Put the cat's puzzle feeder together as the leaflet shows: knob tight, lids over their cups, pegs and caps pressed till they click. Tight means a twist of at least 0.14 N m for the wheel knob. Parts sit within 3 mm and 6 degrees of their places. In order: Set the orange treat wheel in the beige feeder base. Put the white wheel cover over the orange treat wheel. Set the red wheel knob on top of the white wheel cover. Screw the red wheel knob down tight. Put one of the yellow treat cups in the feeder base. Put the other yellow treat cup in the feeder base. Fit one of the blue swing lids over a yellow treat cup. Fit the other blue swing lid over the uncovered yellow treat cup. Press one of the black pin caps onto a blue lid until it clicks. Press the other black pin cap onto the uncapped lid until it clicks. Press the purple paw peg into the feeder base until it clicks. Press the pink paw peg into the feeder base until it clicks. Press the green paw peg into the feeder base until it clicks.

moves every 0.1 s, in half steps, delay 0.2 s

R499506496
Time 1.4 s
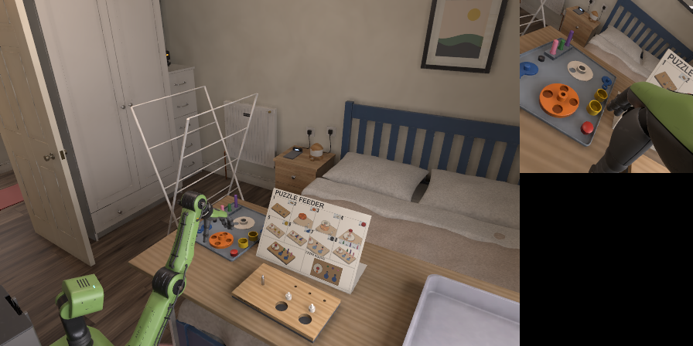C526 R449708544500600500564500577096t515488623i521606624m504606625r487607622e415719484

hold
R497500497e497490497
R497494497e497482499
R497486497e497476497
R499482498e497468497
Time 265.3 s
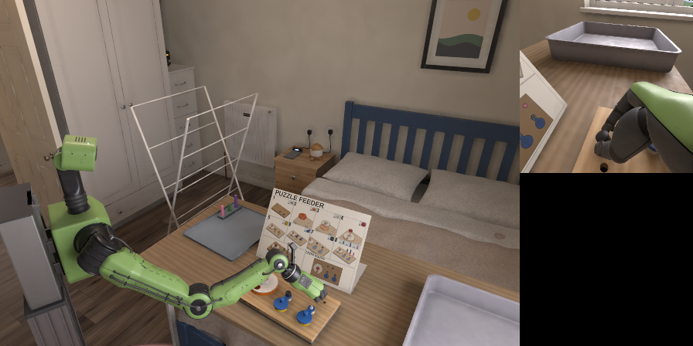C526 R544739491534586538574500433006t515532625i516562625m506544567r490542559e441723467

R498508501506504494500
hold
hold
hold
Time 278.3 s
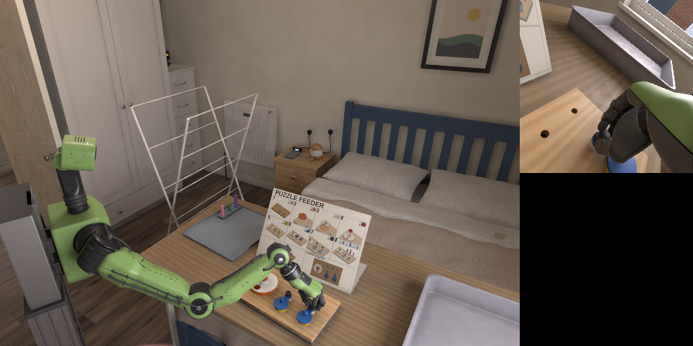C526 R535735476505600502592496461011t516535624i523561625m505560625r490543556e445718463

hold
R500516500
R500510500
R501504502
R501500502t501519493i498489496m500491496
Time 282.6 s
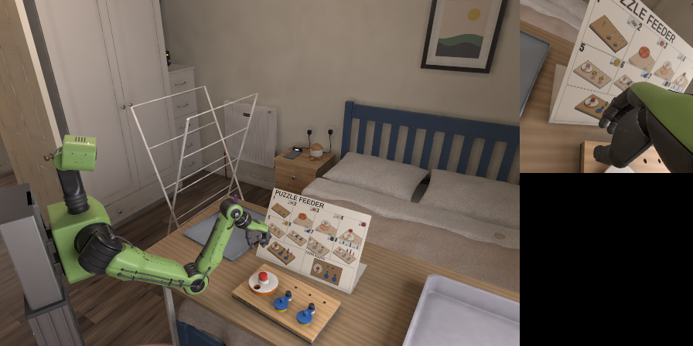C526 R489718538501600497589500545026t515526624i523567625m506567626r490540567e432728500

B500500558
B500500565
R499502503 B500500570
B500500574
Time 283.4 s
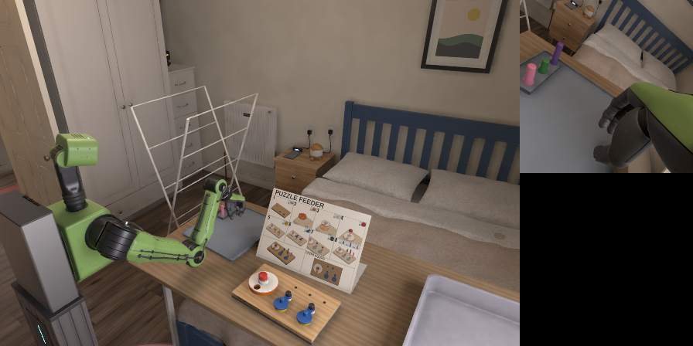C526 R462718594502600498565500576026t515526624i523567625m506567626r490540567e424728535

B500500567
B500500560
B500500553
R500502500 B500500544
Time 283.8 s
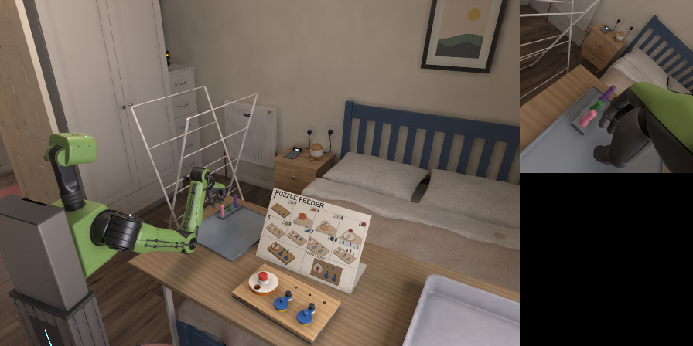C526 R438718620503600498548500588026t515526624i523567625m506567626r490540567e414728554

B500500533
R501502497 B500500522
B500500510
R502502499
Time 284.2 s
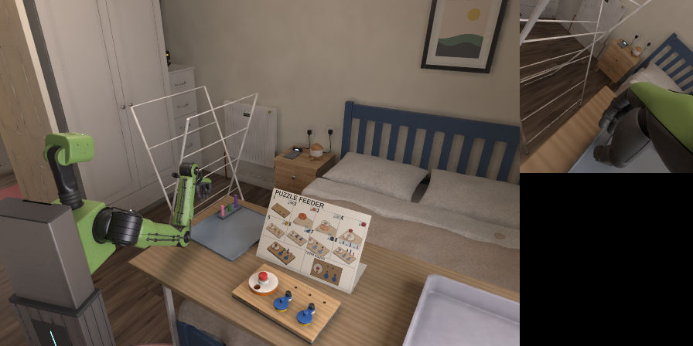C526 R422718632503600498536500593026t515526624i523567625m506567626r490540567e405728565

hold
R500502500
hold
hold
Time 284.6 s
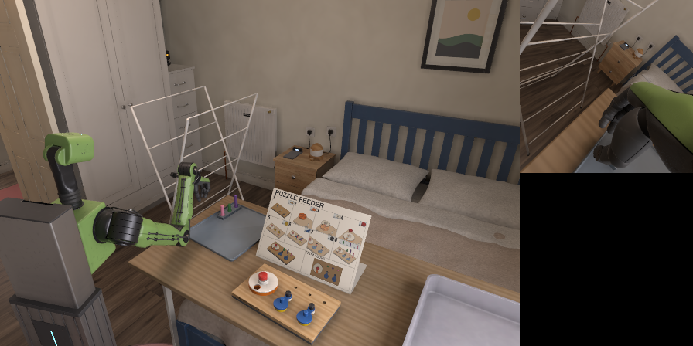C526 R421718632503600499536500593026t515526624i523567625m506567626r490540567e404728566

R508496506499500498500
R523492511499500496500
R546492522499506496500
R568494531499512498500
R584496538499516498500
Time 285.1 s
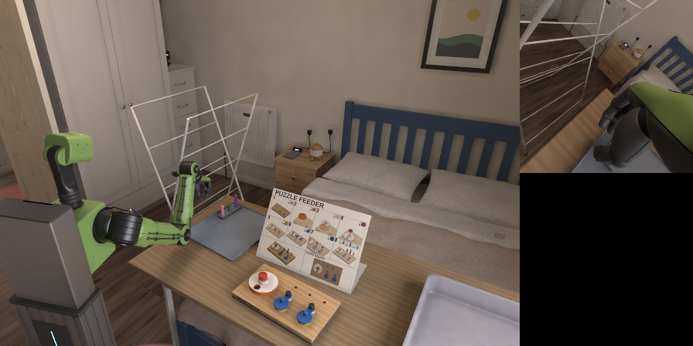C526 R423717633505600498536500593026t515526624i523567625m506567626r490540567e405726567

R594498543499516498500
R598498544501514497500
R598498544502514499500
R591500540503514501500
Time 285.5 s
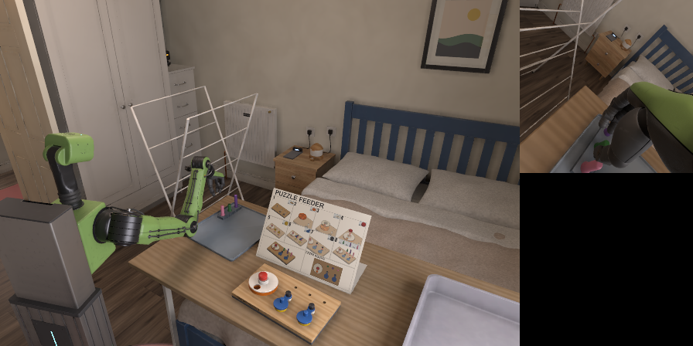C526 R441716642506600496546501589026t515526624i523567625m506567626r490540567e414717569

R577504532505514502500
R549512519
R522520507
R505516502
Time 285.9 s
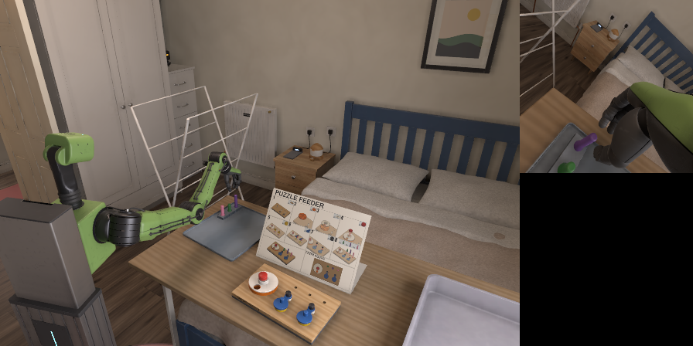C526 R460716651504600496555501584026t515526624i523568625m506567626r490540567e421703573

R502508499502500499500
hold
hold
R496514501501502502500
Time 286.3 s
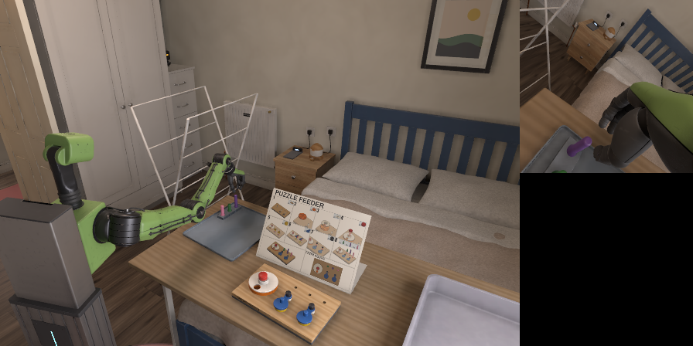C526 R463718652504600497556500583026t515526624i523568625m506567626r490540567e421703572

R491526505
R491540505501502502500
R493548505
R497544503
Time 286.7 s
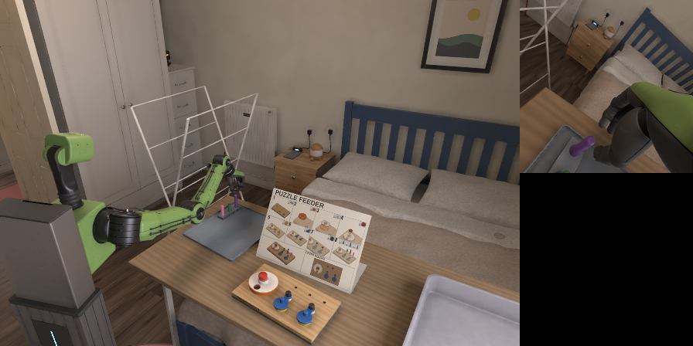C526 R462721652503600497557500582026t515526624i523568625m506567626r490540567e421704572

R498532501
R500518500
hold
hold
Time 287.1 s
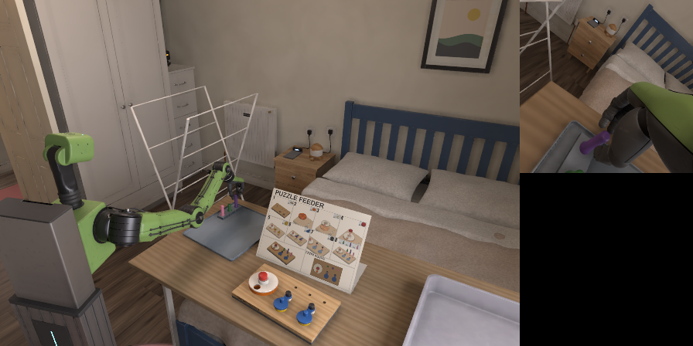C526 R461729653503600498557500582026t515526624i523568625m506567626r490540567e420709571

Rt500504500i500496500m500495500
Rt500505500i500495500m500494500
Ri500495500m500494500
Rt500504500i500495500m500494500
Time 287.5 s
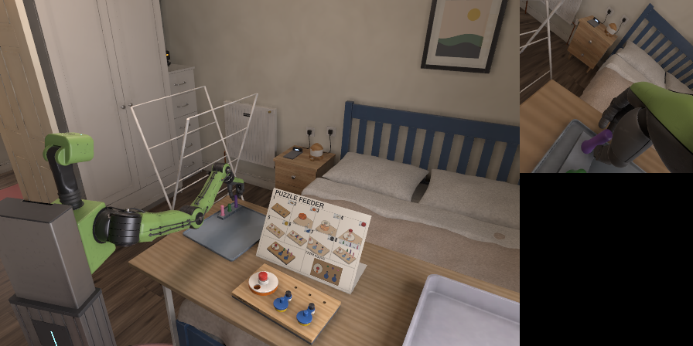C526 R461730653503600498557500582022t515528624i523566625m506565626r490540567e420709571

Rt500504500i500495500m500494500
Rt500504500i500495500
Rt501500500i500497500m500498499
Rt500504499i500498499m500497498r500500499
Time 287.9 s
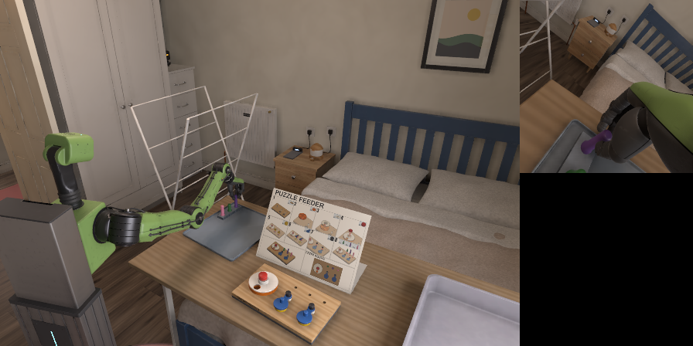C526 R461730653503600498557500582011t515533624i524559626m506558626r490540567e420709571

Rt501509497i499497498m500496497r500500497
Rm500496498
Rt500510497i499496499m500496499r500500497
Rr500500497
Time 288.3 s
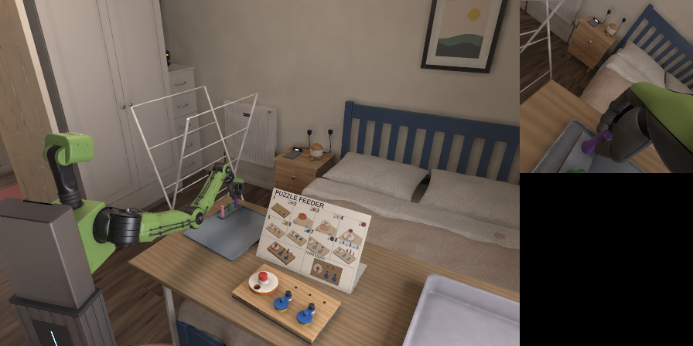C526 R461730653503600498557500582009t515534624i523558625m506557625r490540565e420709571

Rt500508498m499495498r500500497
Rr500500497
hold
Rr500501497
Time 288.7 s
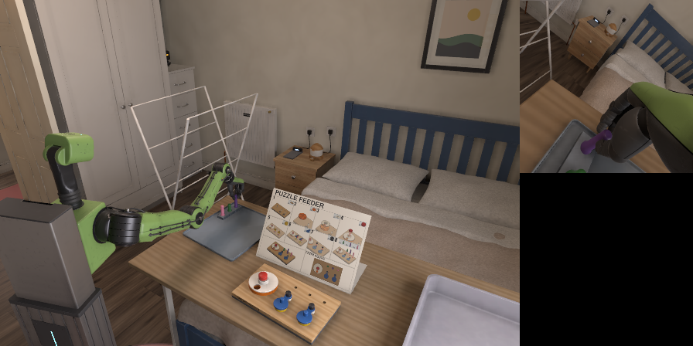C526 R461730653503600498557500582008t515534624i523558625m506557625r490540561e420709571

hold
hold
R498500501r500501498
hold
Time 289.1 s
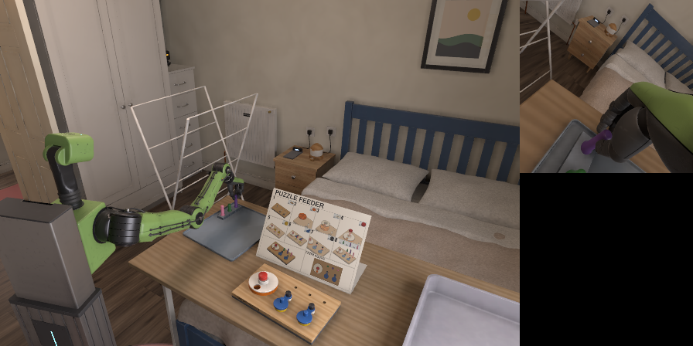C526 R461730653503600498557500582008t515534624i523558625m506556625r490541558e420709571

hold
R500502500
hold
R500496500
R500486500
R489476498500498500500
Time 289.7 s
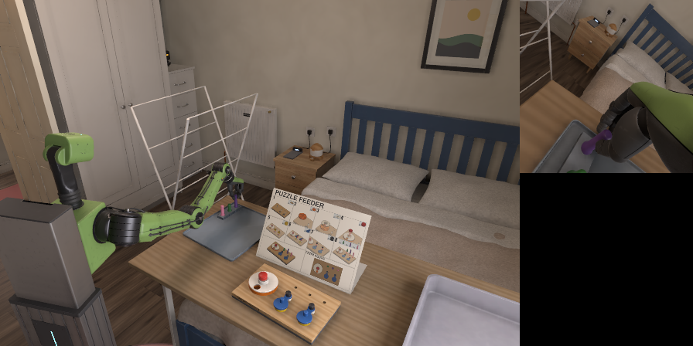C526 R461730653503600498557500582008t515534624i523558625m506556625r490542556e420709571

R466470495500494500500
R442472491501488497500
R419484482501484496500
R412494468501484497500t500509497r500501500
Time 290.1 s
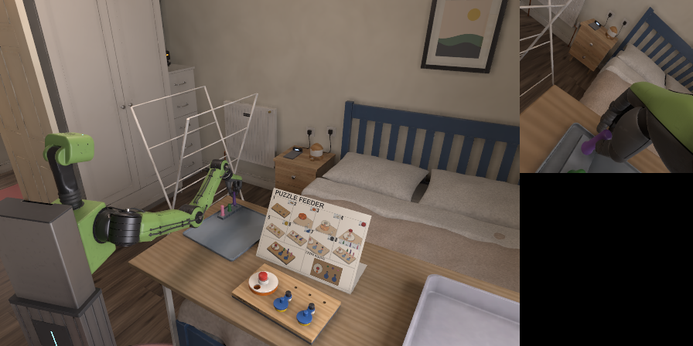C526 R457725653503600498555500583008t515534624i523558625m506556625r490542556e419708571

R420496448t500510497i499495498
R435496436501496502500t500512496i499494498m500495498
R449496433501500502500m500494498
R465498443501502502500
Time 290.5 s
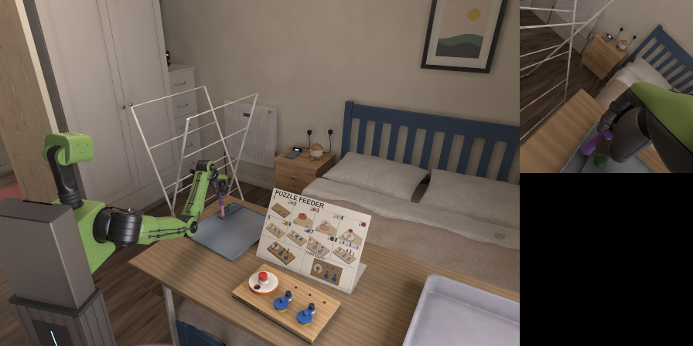C526 R440722645505600500547497588008t515534624i523558625m506556625r490543556e412720568

R478500461
R488502479
Rt500509497m500495497
Rt500507498i499496498m500496498
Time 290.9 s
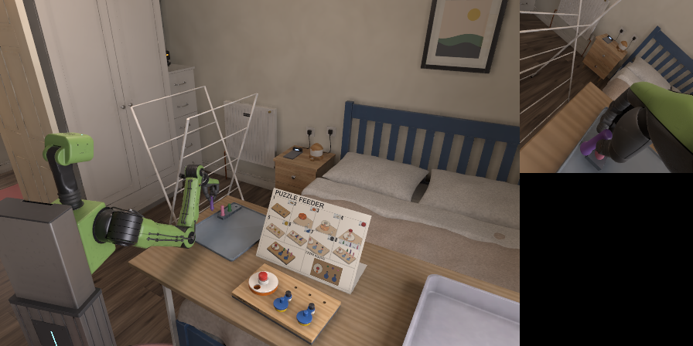C526 R432720633505600502547496588007t515535624i524558625m506556626r490543556e410729563

R500502500
Rt500508498
B500500497
B500500485
